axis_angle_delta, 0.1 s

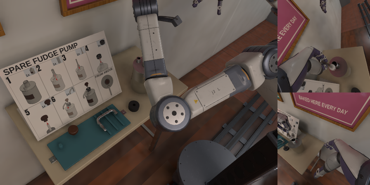R 476 149 355, -33 32 -89, 80 60 -8, 96, tips 15 -12 123, 21 106 124, 4 106 125, -13 107 122, -28 104 102. L 374 465 285, 1 -2 -100, -83 55 -2, 2, tips 14 -40 124, 24 -58 125, 6 -54 124, -10 -43 56, -22 -42 51. Base. Camera -247 801 796, 57 -31 -76, -34 -93 13

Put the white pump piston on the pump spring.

right position: -0.1 0.0 0.0
left position: 0.9 -1.4 -0.2; rotation: -0.12 -0.24 -0.96 2.6; gripper: 0.0; thumb: 0.2 -1.2 -0.4; index: -0.2 1.0 -0.4; middle: 0.0 0.3 -0.1; ring: 0.0 0.0 0.0; little: 0.0 0.0 0.0
base: 0.0 0.0 0.0
